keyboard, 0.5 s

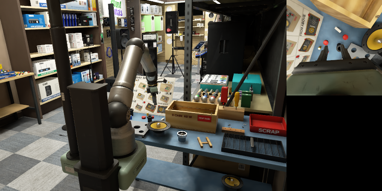R 58 514 1430, 8 100 1, 10 0 -99, 41. Base. Camera 655, -1 31 95, 100 4 0

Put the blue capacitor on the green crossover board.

> a110 f47 w28 j3
